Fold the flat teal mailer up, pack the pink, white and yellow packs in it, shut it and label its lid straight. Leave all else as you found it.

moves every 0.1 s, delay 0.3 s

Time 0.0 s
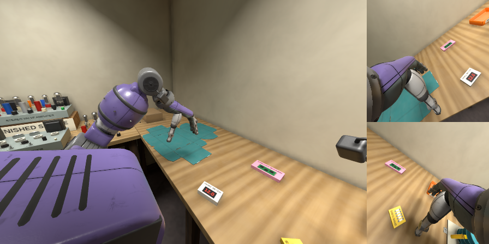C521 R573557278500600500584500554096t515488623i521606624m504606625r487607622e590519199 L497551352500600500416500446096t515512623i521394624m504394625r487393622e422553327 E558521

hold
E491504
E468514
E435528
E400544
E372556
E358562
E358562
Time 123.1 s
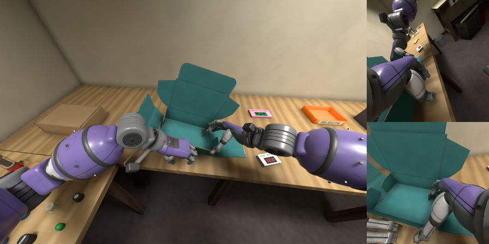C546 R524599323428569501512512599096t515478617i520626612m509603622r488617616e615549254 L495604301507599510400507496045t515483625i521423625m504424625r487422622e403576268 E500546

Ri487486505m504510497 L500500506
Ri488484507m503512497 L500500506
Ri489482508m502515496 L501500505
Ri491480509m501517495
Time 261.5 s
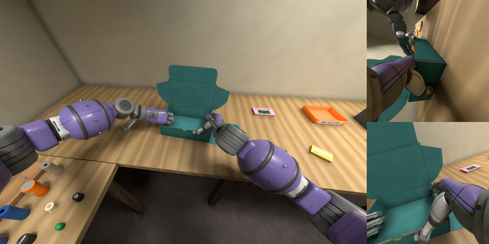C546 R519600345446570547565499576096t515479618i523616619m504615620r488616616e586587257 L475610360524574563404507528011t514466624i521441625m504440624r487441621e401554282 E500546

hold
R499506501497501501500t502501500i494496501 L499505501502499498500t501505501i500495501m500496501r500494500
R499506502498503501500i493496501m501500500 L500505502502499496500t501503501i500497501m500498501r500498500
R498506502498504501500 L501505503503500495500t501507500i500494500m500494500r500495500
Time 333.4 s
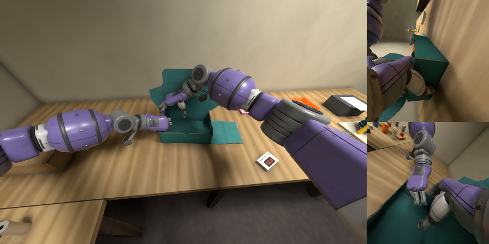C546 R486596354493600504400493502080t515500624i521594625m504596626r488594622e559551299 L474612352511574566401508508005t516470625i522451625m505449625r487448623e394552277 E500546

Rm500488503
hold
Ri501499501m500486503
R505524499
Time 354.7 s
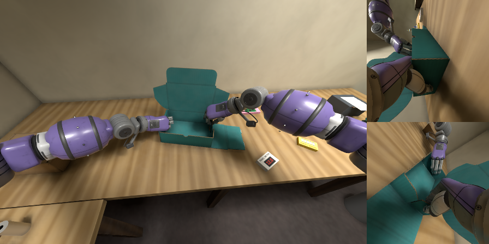C546 R531604350504594535401500512000t515540624i520553625m504553626r487554622e599552277 L475609354511563577401508508005t515463625i520444625m504443626r488441622e394557273 E500546

L499517505
L499517505507500500500
L500518505508500499500
L500518505
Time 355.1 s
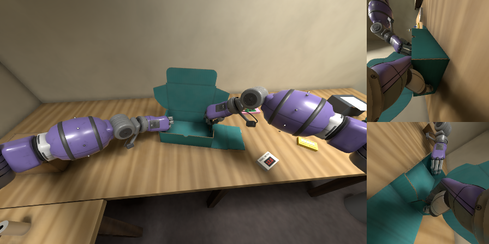C546 R531604350504594535401500512000t515540624i520553625m504553625r487553622e599552277 L475609354511563577401508508005t515464625i520445625m504443626r488441622e394557273 E500546

L500518505508500500500
hold
L499518505
hold
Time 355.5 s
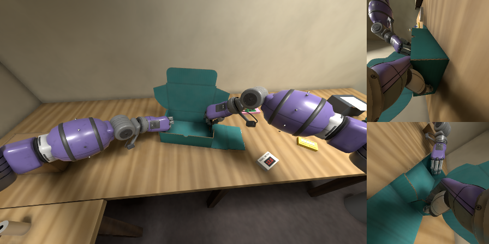C546 R531604350504594535401500512000t515540624i520553625m504553625r487553621e599552277 L475610354511562577401509508005t514464625i520445625m504443626r488441622e394559273 E500546

hold
Rt500513496m500494497r500499500 L499516505507500500500
L499515504
L500513504506500499500
L500512504
Rr501498499 L500510503505500500500
L500509503
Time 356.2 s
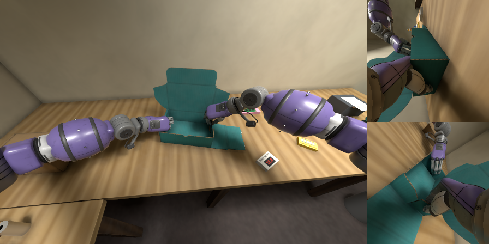C546 R531604350504594535401500512000t515540624i520553625m504553625r487553622e599552277 L475610354511562577401508507005t514464625i520445625m504443626r488441622e394559273 E500546

L500508503
hold
hold
Rt500507498i500497499m500497499r500499500
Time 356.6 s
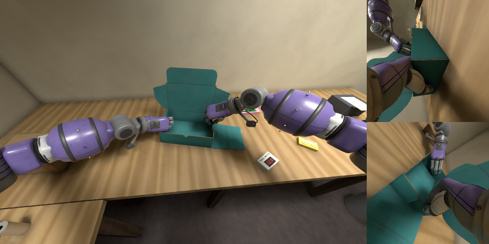C546 R531604350504594535401500512000t515540624i520553625m504553625r488553622e599551277 L475609354511563577401508507005t514464625i520445625m504443626r488441622e394559272 E500546

R500499502t499500500i500499500m500499500r500499500
R500491499t500499500i500501500m500501500r500501500
R500480496t500501500i500500499m500500499r500500499
R503470493t500500499i500501499m500501499r500501500
R506466490499500500500t500500499i500501500m500502500r500502500
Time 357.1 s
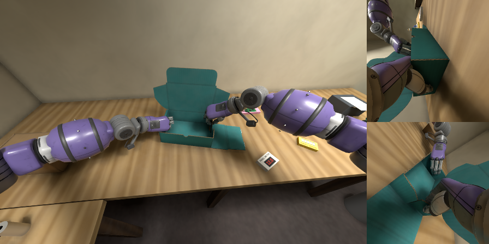C546 R531603350504594534401500512000t515538625i520554625m504554626r488553622e599551277 L475609354511562577401508507005t514464625i520445625m504443626r488441622e394559272 E500546

R511465488496502502500t500493500i500508501m500508501r500509500
R514469487492504504500t500488500i500513501m500513500r500512500
R515475489489506505500t500484500i500517500m500515499r500516500
R513482491487506506500t500486500i500513500m500514500
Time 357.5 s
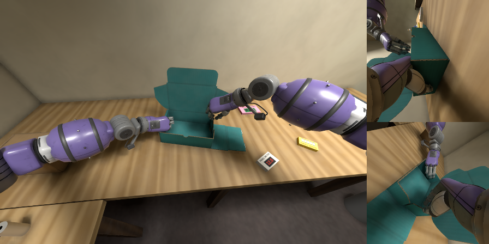C546 R533589346504594533401499513005t515537624i520557625m504557625r488557621e603546274 L475609354511562578401508508005t514464625i520445625m504443626r488441622e394559272 E500546

R513485492485507507500r500509500
R513487492486507507500
R512488493487507506500m500501500
R510491495490505504500
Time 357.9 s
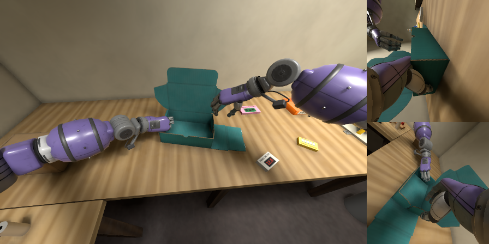C546 R538581341499598519402495520037t515521624i520573625m504573625r488572622e606543272 L475609354511562578401508508005t514464625i520445625m504443626r488441622e394559272 E500546

R505495498494503503500
R502499500
Re501497499
hold
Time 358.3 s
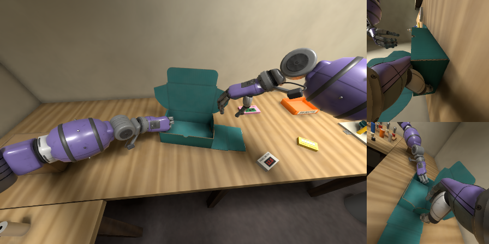C546 R542576338492600504405491530042t515518624i520575625m504575625r488575622e608541270 L475609354511562578401508508005t514464625i520445625m504443626r488441622e394559272 E500546

hold
Ri501501500
Rt500497501i500505501m500496498r500499500
Rt500488502i498515502m501483488r500486494
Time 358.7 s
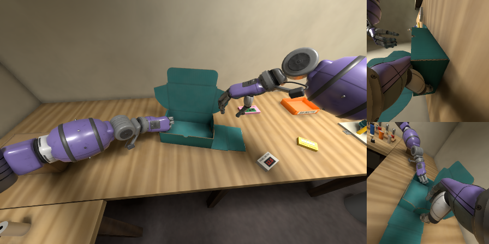C546 R542576337491600503405491530042t515518624i521575625m504575625r488576622e608540270 L475610354511562577401508508005t514464625i520445625m504443626r488441622e394559272 E500546

Rt500478500i496524500m502470468r501471477
Rt500475498i495523497m502476459r502469458
Rt500482497i496514496m502488466r502483457
Rm500498486r501495471
Rm500499494
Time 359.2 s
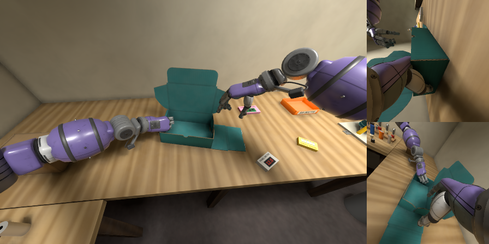C546 R542576337491600503405491530056t515501626i518596627m505549601r488551605e608540270 L475610354511562577401508508005t514464625i520445625m504443626r488441622e394559272 E500546

Ri500501500m500500496r500499495
hold
hold
hold
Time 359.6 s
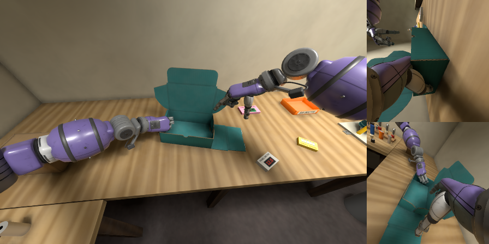C546 R542576337491600503405491530071t515488623i515605623m506543576r490540567e608540270 L475610354511562577401508508005t514464625i520445625m504443626r488441622e394559272 E500546

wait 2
R503504501t500505502i500489502
R507508501t500511501i500483499
R511511500500500501500t500512501i500485496
R512512500t500511500i500488488
R513514500500501501500i501488484
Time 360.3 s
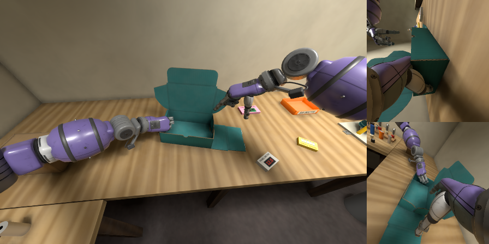C546 R542577337491600503405491530069t515489623i515602624m506543574r490540566e608540269 L475610354511562577401508508005t514464625i520445625m504443626r488441622e394559272 E500546

R514515501500501502500i501491488
R516516500t500501497i501497495
R516517500501500502500t500505493i500499500
R517518500t501511485i500499500
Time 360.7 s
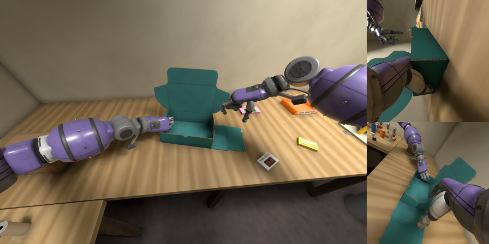C546 R548582337490599503406489531042t515504625i516578610m506543574r490540566e610543266 L475610354511562577401508508005t514464625i520445625m504443626r488441622e394559272 E500546

R517518500500500502500t501511485
R517517501t500508495i500497499
R516517501501500502500t500508503i502490497m500500498r500501498
R516517500t500500497i500501500m500500501r500501500
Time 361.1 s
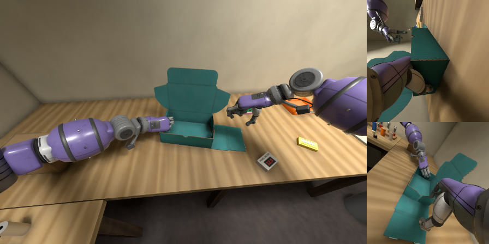C546 R554588337487599504406487531034t516511617i516576608m506543574r490540566e611544263 L475610354511562577401508508005t514464625i520445625m504443626r488441622e394559272 E500546

R516518500501501501500m500500501r500500501
R513518500500501501500t500497495
R509519500t499498500i499500500
R504517501t500501499i499500500e499503501
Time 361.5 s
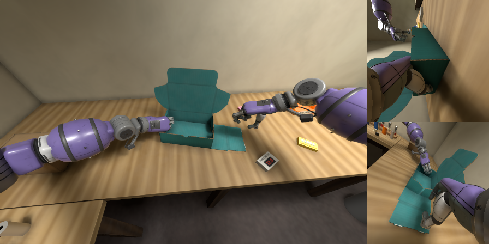C546 R560595337485599505406484531021t516520612i517570606m506543573r490541565e612547260 L475610354511562577401508508005t514464625i520445625m504443626r488441622e394559272 E500546

R501516501i500501500e499502501
R500513501t500501499i500501500
R500512500
hold
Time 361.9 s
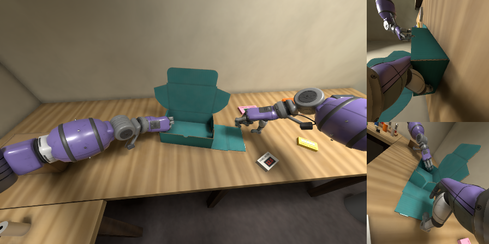C546 R564602336484599505407483531027t516517607i516575607m506543574r490540566e612549259 L475609354511562577401508508005t514464625i520445625m504443626r488441622e394559272 E500546

hold
hold
R500512501
R499522501
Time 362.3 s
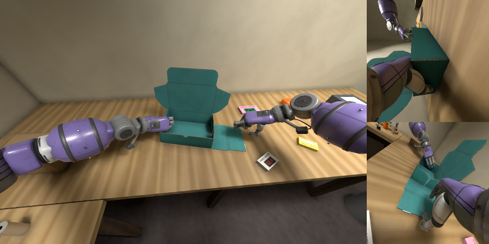C546 R564606336484599505407483531026t516518606i516576607m506543574r490540566e612550259 L475609354511562577401508508005t514464625i520445625m504443626r488441622e394559272 E500546

R498526500
R498521500
R499515500
R499509501
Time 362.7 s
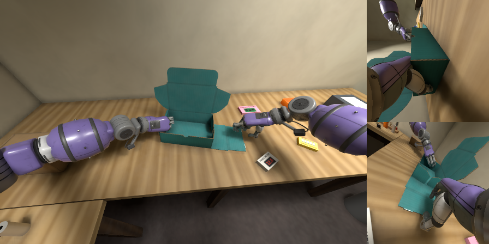C546 R564610336484599505407483531026t516518606i516576607m506543574r490540566e611551260 L475609354511562578401508508005t514464625i520445625m504443626r488441622e394559272 E500546

R498504501
R498502501
R496502502
R494502502
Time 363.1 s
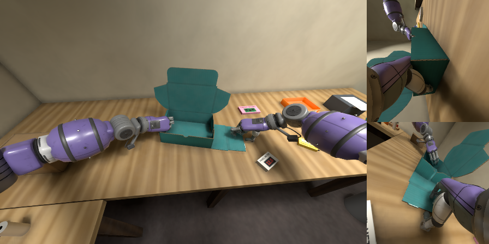C546 R563617336484599505407483531026t516518606i516576607m506543574r490540566e610554260 L475609354511562577401508508005t514464625i520445625m504443626r488441622e394559272 E500546

R492502502
R492501501500500501500
R494496501501500505500t501500500
R494490501502500508500
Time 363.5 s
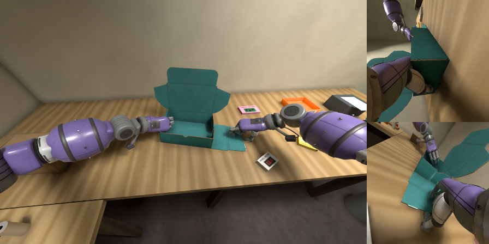C546 R562617337484599505407483531026t516518606i516576607m506543574r490540566e609555261 L475609354511562578401508508005t514464625i520445625m504443626r488441622e394559272 E500546

R494485502504500512500t502502499
R492483501505500514500t502504499
R491482501505500517500t502505498
R488481501505500519500e500506494
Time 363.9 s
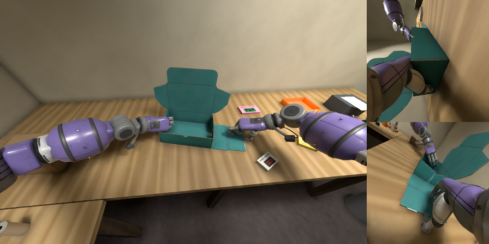C546 R560615337479598507408478531029t515516608i516576607m506543574r490540566e609555260 L475609354511562577401508508005t514464625i520445625m504443626r488441622e394559272 E500546

R487482502506500519500t502506497
R485484502506500518500t502506498 L500509502504500499500
R484487502504500515500e494517496
R484487502503500512500t502502500e493519496
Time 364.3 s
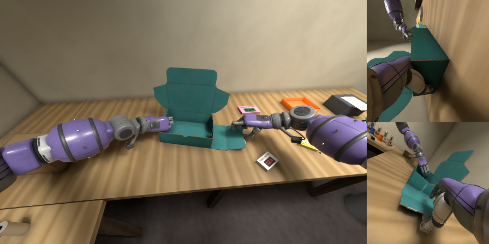C546 R559607337460591514414457529029t516516607i516576607m506543574r490540566e610557257 L475610354511562578401508507005t514464625i520445625m504443626r488441622e393559272 E500546

R485482503503500509500t501501500e495513497
R481478503502500507500t500500501
R477476504
R474477505t499499501
